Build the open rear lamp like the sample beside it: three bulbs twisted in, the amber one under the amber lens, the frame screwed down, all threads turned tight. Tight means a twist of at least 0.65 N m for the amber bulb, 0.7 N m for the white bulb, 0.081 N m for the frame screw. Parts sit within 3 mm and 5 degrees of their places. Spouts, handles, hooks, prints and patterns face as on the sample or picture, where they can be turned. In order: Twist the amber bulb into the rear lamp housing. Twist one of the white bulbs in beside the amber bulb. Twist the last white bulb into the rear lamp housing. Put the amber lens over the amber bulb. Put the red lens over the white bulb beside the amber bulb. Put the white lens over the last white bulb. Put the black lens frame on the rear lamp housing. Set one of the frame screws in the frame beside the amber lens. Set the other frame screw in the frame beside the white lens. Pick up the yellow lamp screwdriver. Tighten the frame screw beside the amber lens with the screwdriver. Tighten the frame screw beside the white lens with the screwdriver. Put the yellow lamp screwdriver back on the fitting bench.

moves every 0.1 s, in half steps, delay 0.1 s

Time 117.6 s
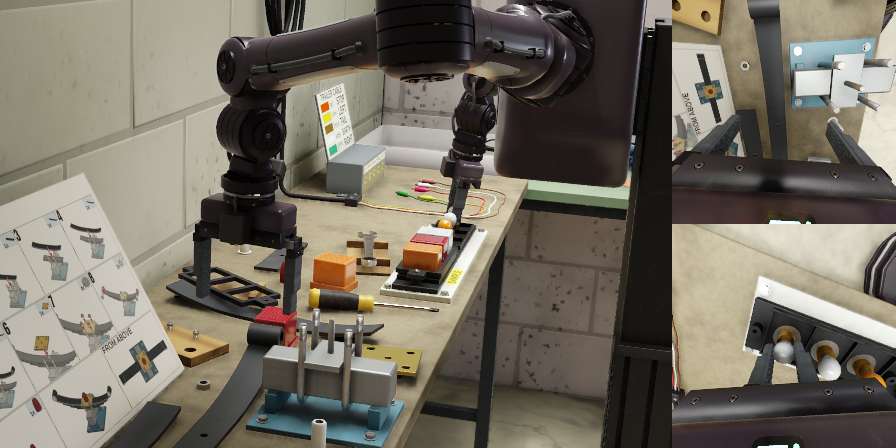C515 R571646810488599511515513402025e634544764 L480620582500600500592501461110e526529528

hold
hold
hold
R503492497
R503480497
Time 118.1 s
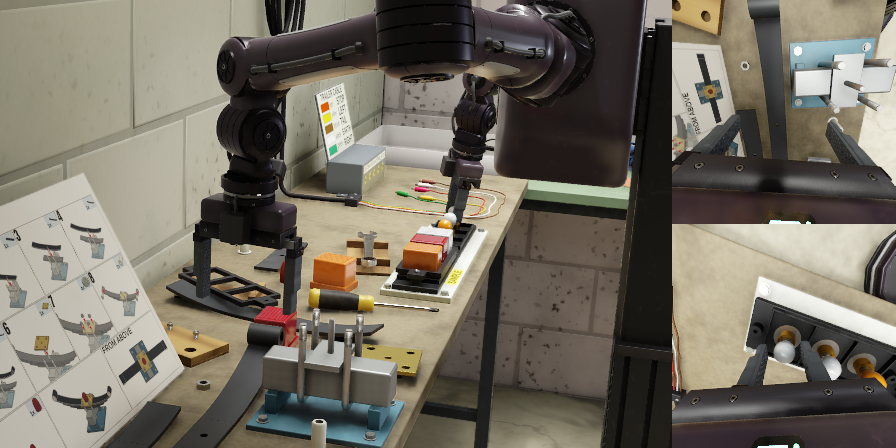C515 R571646810488599511514513402042e633544764 L480620582500600500592501461110e526529528

R502464494500498500500
R502452488501496498540
R502440476500492497540
R501434459500488497540e524502484
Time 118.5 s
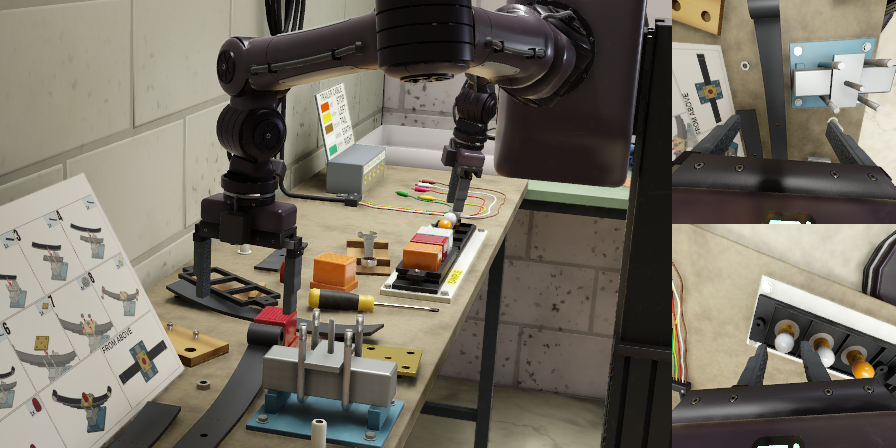C515 R571639809488599511516513402042e636544763 L480620582500600500592501461110e526529528

R493440440500484497540e519498487
R484452426500480494537e507474498
R469468419500478494500e489460509 Le499496502
R456484413500476494500e476470516
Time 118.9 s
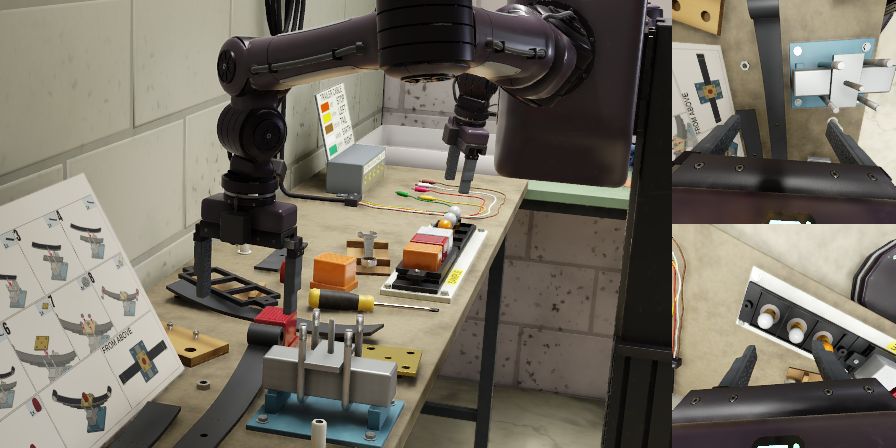C515 R569626797490599510527512405078e641542760 L480620582499600500592501461110e526529528

R446494412498476496500e464496524
R443496413498476496500e453508528
R442498414498476496500e443508533
R444500414498476496500
